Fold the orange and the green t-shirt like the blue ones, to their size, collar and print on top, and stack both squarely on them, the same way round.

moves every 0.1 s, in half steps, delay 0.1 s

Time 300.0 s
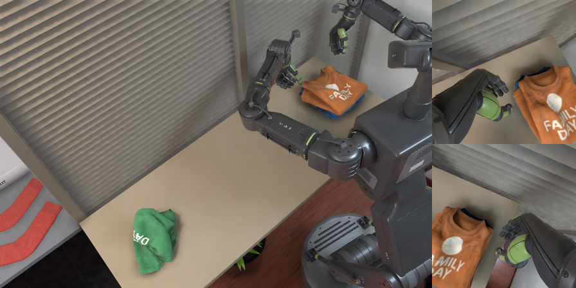C553 R602788581507578438448556565025t515527624i521567625m504568625r487568621l472569609e661750539 L551788540560578481552444436026t515473624i521433625m504433625r488432621l472431609e506743461

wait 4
L501498498
hold
hold
L501498496
hold
hold
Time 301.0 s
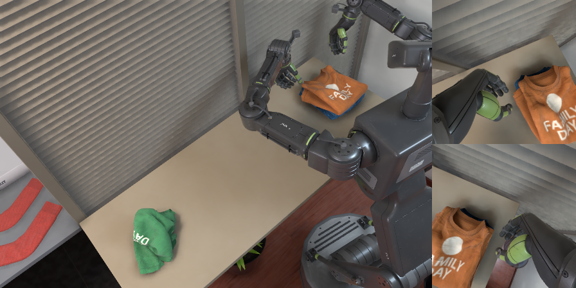C553 R602788581507578438448556564025t515527624i521567625m504568625r487568621l472569609e661750539 L551788540560578481552444436026t515473624i521433625m504433625r488432621l472431609e506743461

L499498496502502501500
L500498494506504502500
L500500492508506500500
L498502491510508501500t501498500m500501500r500501500l500501500
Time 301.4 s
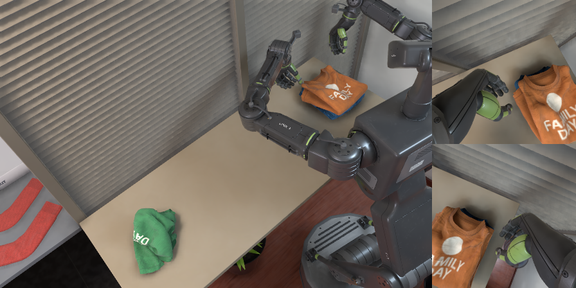C553 R602788581507578438448556564025t515527624i521567625m504568625r487568621l472569609e661750539 L551788540559578481551445434026t515473624i521433625m504433625r488432621l472431609e505743460

L499502489514512502500t501493499i499502500m500502500
L499502487518514503500t500499500i499500500m500501500r500502500
L498504485522516504500t500496499i500502499m500502499
L499506483524518505500t500501500i501500500m500501500l500502500
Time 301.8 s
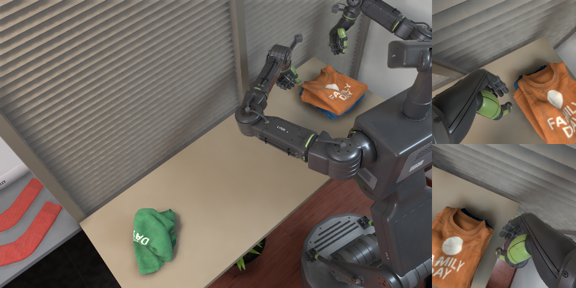C553 R602788581507578438448556564025t515527624i521567625m504568625r487568621l472569609e661750539 L551789538557581484546453425021t515469624i521434625m504434625r488433621l472431609e502745456

L501506484526522505500t500496499i500502500m500501500
L501506484526522505500t500501501i500498501m500499501r500501500l500502500
L501508484527522506500t500495499i500502500m500501500e483514466
L501510484527522506500t500502501i500500501m500501500r500502500l500501500
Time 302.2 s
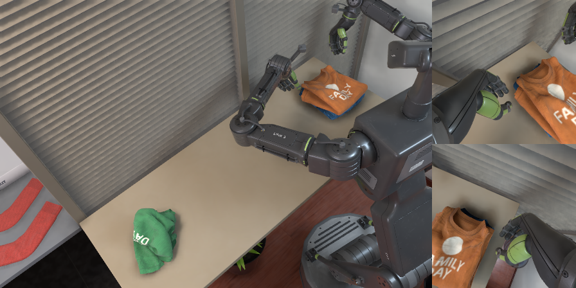C553 R602788581507578438448556564025t515527624i521567625m504568625r487568621l472569609e661750539 L551791535552585491535470411018t515468623i521435625m504435625r488434621l472433609e498749449

L503512482526522505500t500495499i500504499m500503499l500501500
L502512484526522505500t500502501i500501500m500501500r500502500l500502500
L502510484528522504500t500495499i500503499m500502500
L504510485528522504500t500501500i500499500m500499500r500502500l500502500
